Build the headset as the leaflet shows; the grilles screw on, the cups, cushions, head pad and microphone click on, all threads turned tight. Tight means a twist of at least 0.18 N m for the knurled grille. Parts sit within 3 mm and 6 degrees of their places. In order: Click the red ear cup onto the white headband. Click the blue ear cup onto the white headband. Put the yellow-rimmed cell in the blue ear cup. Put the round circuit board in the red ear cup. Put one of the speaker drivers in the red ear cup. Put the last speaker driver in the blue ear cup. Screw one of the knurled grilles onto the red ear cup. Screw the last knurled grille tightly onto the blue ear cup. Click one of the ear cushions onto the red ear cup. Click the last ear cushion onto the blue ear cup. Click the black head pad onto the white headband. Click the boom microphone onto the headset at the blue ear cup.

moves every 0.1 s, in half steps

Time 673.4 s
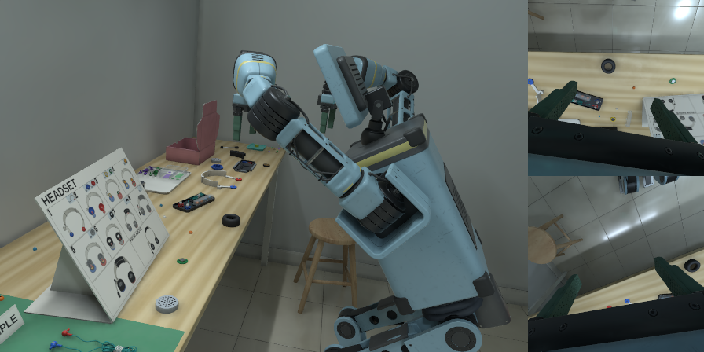C517 R567566621501600501463501407110e637522651 L495565559500600500463500407110e512535488

hold
R500494500 L500494500e492510503
R503480499e507476490 L503478499e482518509
R501462498e510458485 L503462499e479514516
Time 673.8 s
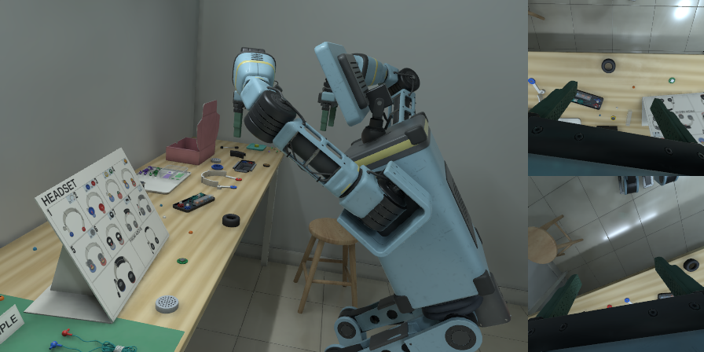C517 R567563621501600500463501407110e638520650 L496562559500600500463500407110e511537489

R501452498e509450487 L500452500e486502520
R500452500e505452489 L500452500e496482513
R499458502e504454491 L499460502e504468506
R499470502e503458495 L497472501e503468499
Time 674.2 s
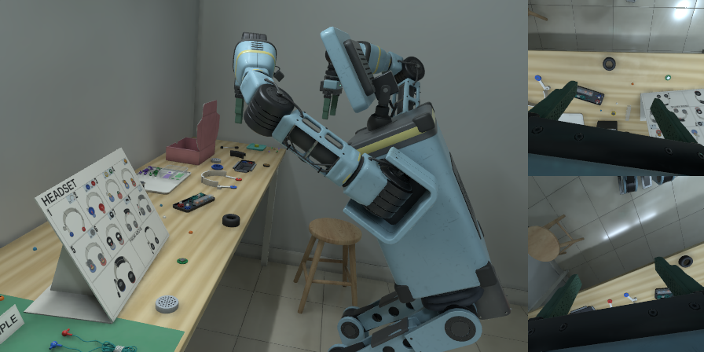C517 R567553621501600501463501407110e639509647 L495552559500600500463500407110e510534492

R497488501 L497490501
hold
hold
R500498500
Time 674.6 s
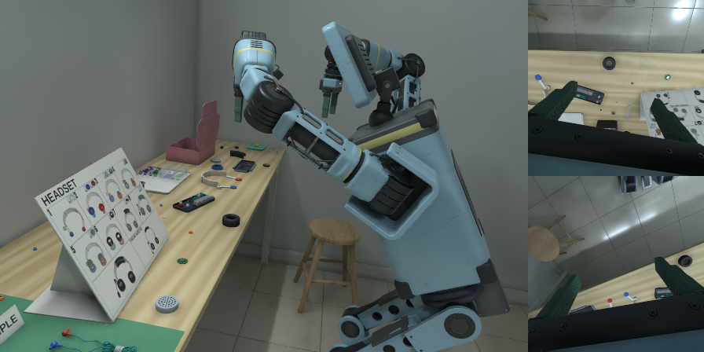C517 R567553622501600500463501407110e639506647 L495552559500600500463500407110e509532492

hold
hold
L500500500 B502498501
B504496502
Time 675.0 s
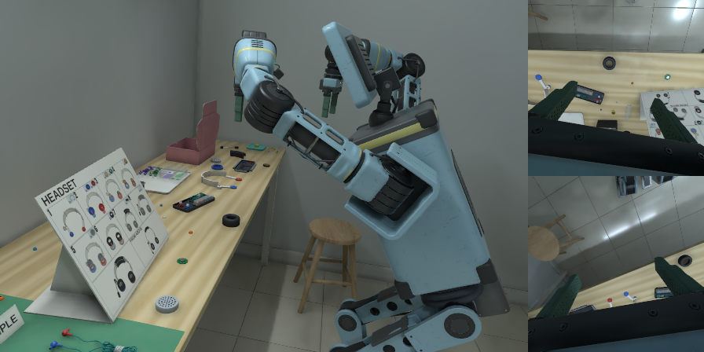C517 R566552622501600501464501407110e639506648 L495552559500600500463500407110e509532492

B507492502
B511489503
B514486505
B517483506
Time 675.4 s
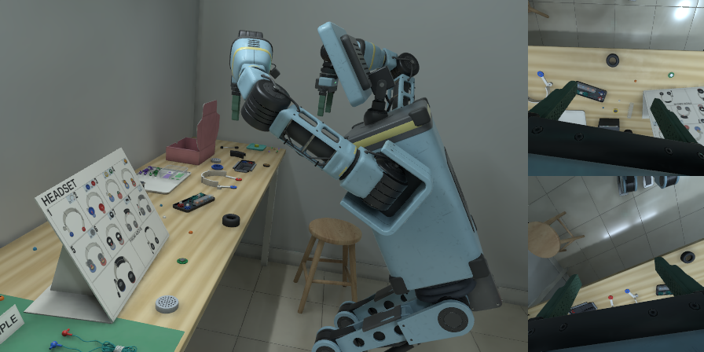C517 R563552628501600501465501406110e635506653 L492552565500600500464500407110e507532497

B520480507
B522477508
B524475509
B527473510
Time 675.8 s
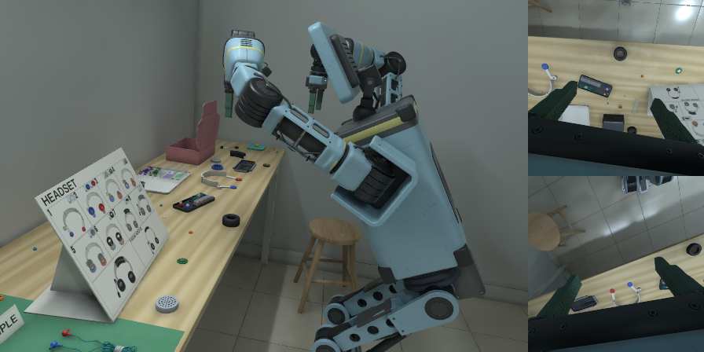C517 R555552639501600501467501406110e627506666 L485552575500600500467500406110e503532506

B529471510
B531468511
B533466512
B535465513
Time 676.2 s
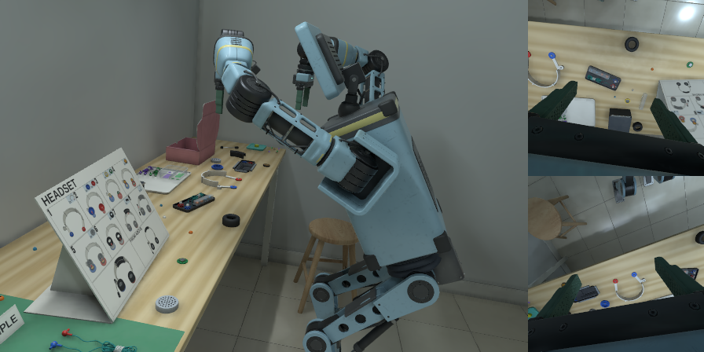C517 R543552655501600501470501405110e615506683 L476552588500600500470500405110e496532520

B536464513
B537463513
B538462513
B539461513
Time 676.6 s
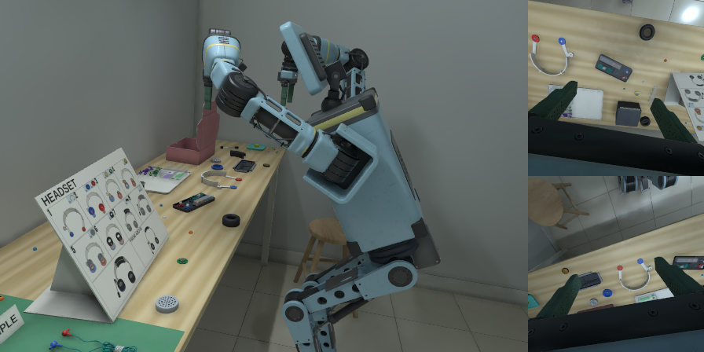C517 R528552673501600501474501403110e599506704 L464552603500600500474500403110e487532535

B539461514
B538461514
B538462514
B538462513
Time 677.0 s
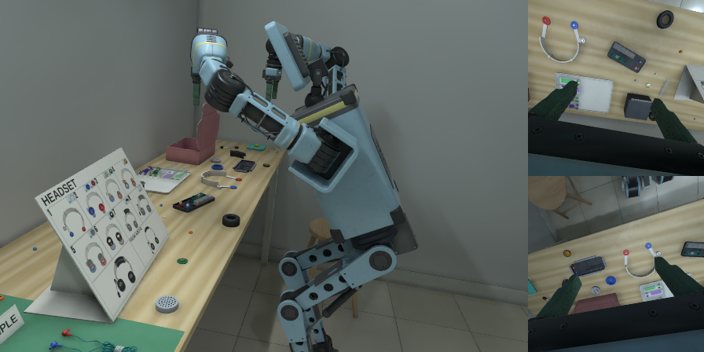C517 R513552690501600501478501402110e582506724 L452552618500600500478500402110e478532552

B538462513
B537463513
B535465513
B533467512
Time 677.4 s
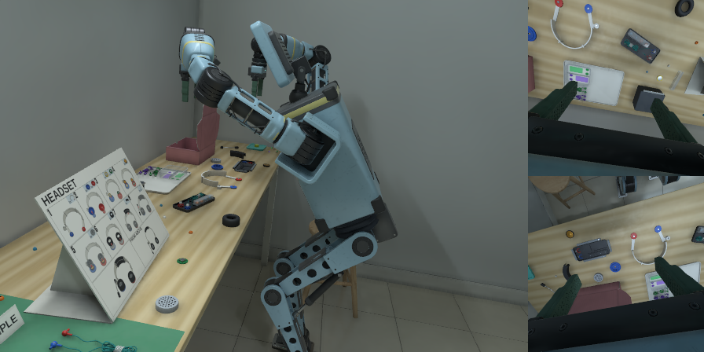C517 R497553707501600501482501402110e565506743 L439552632500600500482500402110e468532567

B531468511
B530470510
B528472510
B525474509
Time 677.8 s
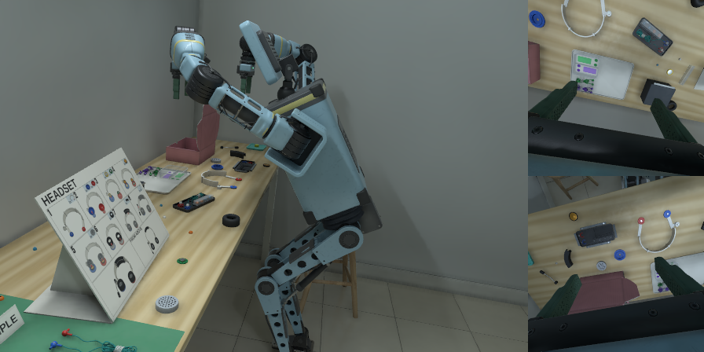C517 R485553719501600501485501401110e551506758 L429552643500600500485500401110e459532579

B522477508
B520480507
B518482507
B515485506
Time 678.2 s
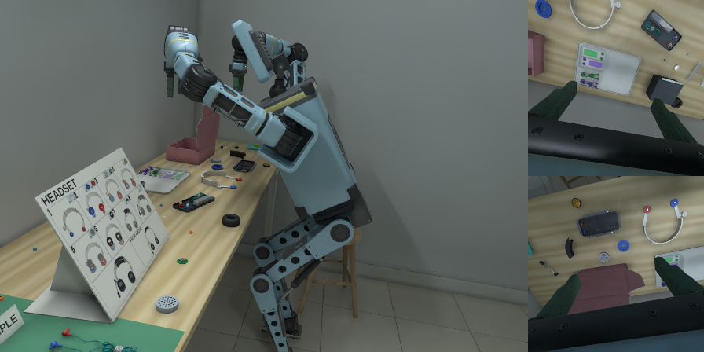C517 R476553727501600501487501401110e541506769 L422552649500600500487500401110e453532587

B512488504
B508491503
B505495502
hold
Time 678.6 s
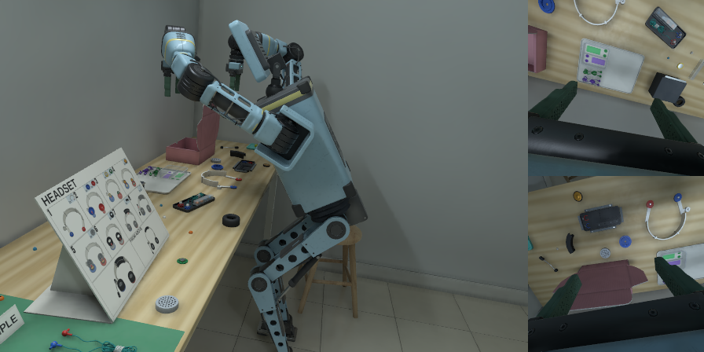C517 R473553730501600501488501401110e536506773 L419552652500600500488500401110e450532590

hold
hold
hold
hold
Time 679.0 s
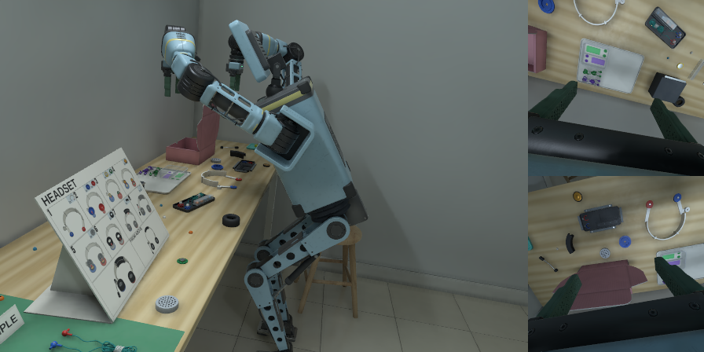C517 R473552730501600501488501401110e536506773 L419552652500600500488500401110e450532590

hold
hold
hold
R510512521497518501460e508526529
R519526543496538504460e523548552
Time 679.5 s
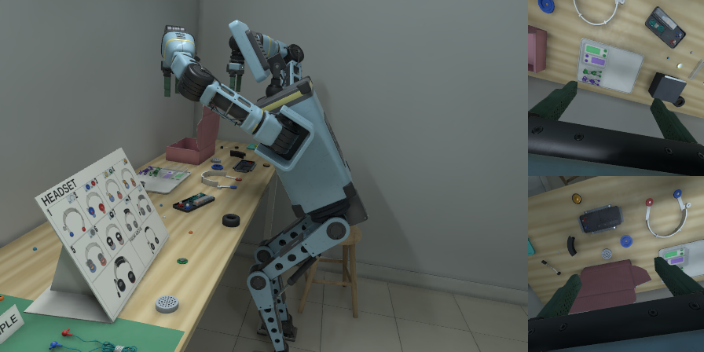C517 R474554733500600500479499402102e537508775 L419552651500600500488500401110e450532590

R530538566495544506460
R537544579495544506471
R540548585494544504500e564586559
R539548584494544504500
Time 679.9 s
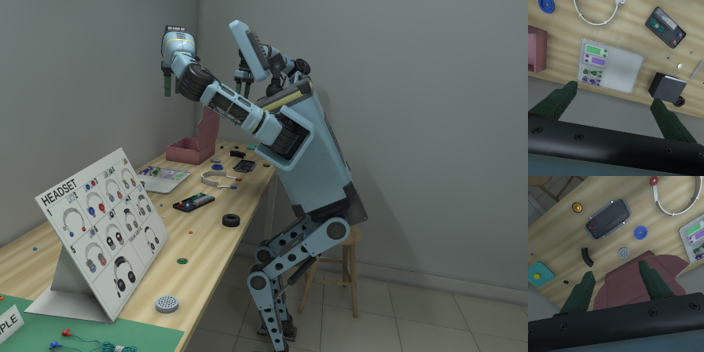C517 R482564750495600496448493415066e548524789 L419552652500600500488500401110e450532590

R530540566495534502500
R522528546497522501500
R517520538498518499500
R518520536498518499500e505570522
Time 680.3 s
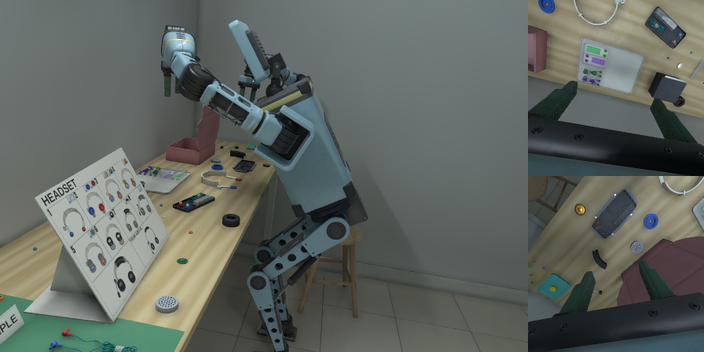C517 R487570760493600494433490426066e553543797 L419552652500600500488500401110e450532590

R516522535497518501500e507566517
R514520534499516502500e526540506
R514520534500516500500e546504492
R516520535498518499500e563480480
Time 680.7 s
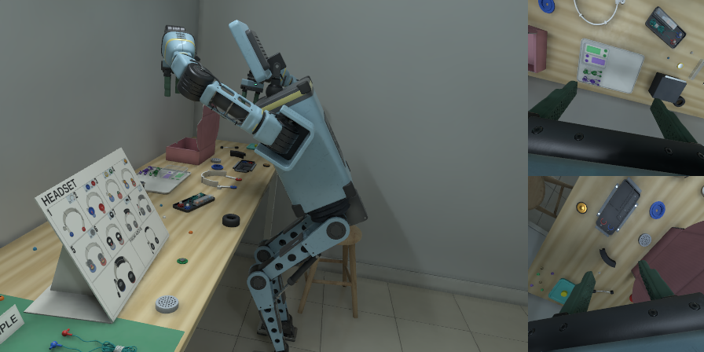C517 R490575767491599493425489435066e559552798 L419552652500600500488500401110e450532590

R515520537496518500500e567470473
R514522538495518502500e563468469
R514534556495526502500
R514548579493538501500
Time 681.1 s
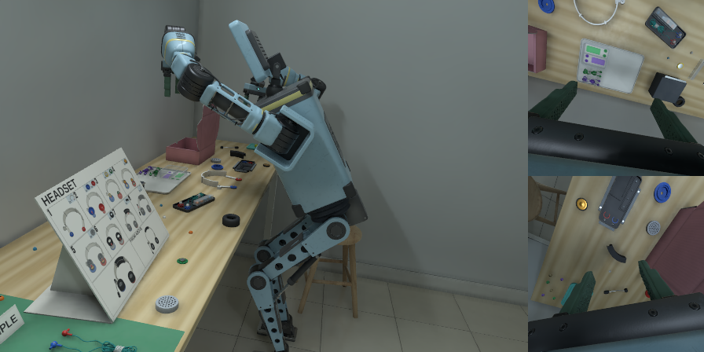C517 R493581778489599491414485450066e572546792 L419552652500600500488500401110e450532590

R505558589490544502500
R490562591490544502500
R468562587491544500500
R450560578489544499500
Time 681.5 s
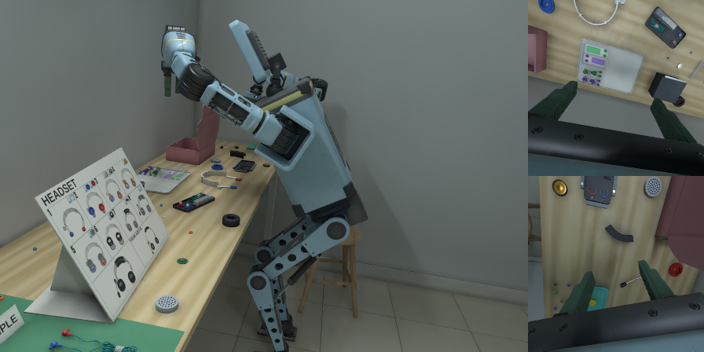C517 R490594797485598487403482482066e576546790 L419552652500600500488500401110e450532590

R433558567488544501500
R420554558488544501500
R409548548487542498500
R403546539487542498500
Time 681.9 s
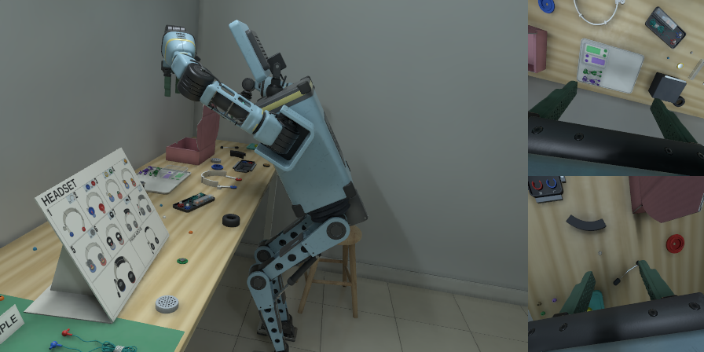C517 R473605810481597484403483516066e561553798 L419552652499600500488500401110e450532590

R397544531487544500500
R393538527485544499500
R393536527485544499500
R393538527485544499500e387590497
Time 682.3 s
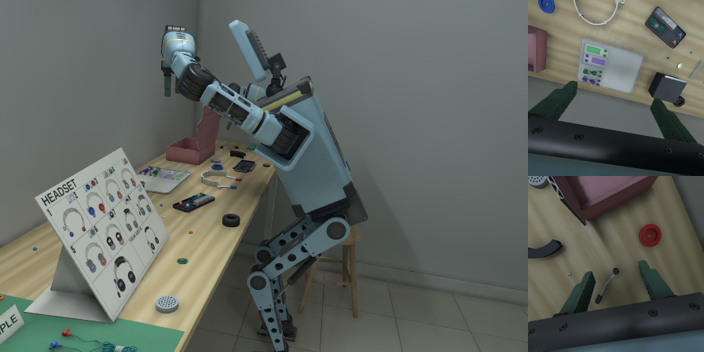C517 R452614817476595481413487548066e540571803 L419552652500600500488500401110e450532590

R395538526484542496500e385568485
R399536523484542496500e385550476
R414528515484542496500
R435522510484540496500
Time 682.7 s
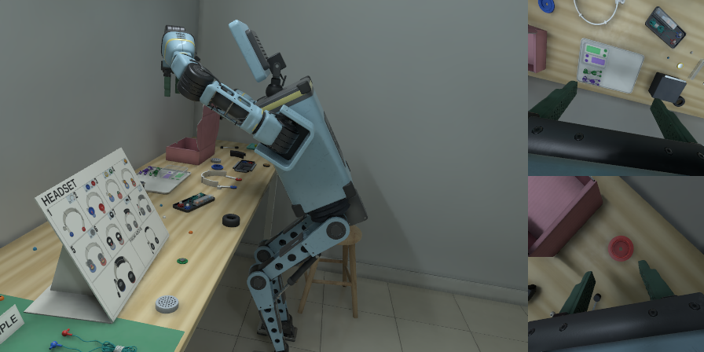C517 R433621822472593478432497573066e517582798 L419552652500600500488500401110e450532590

R463510506489526499500
R485504499496510500500
hold
hold
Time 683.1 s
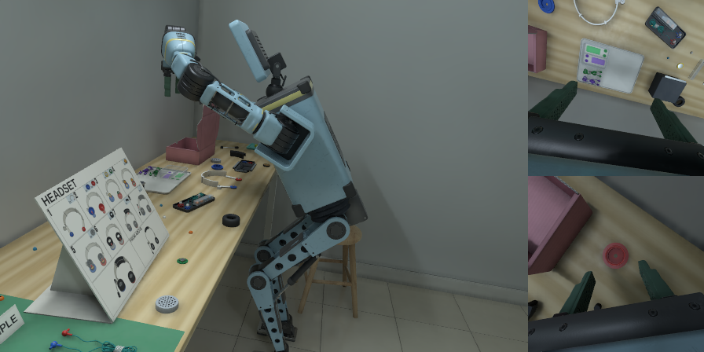C517 R430622822471593477438500578066e511583796 L419552652500600500488500401110e450532590

hold
hold
R501502498
R497510496
R493528492
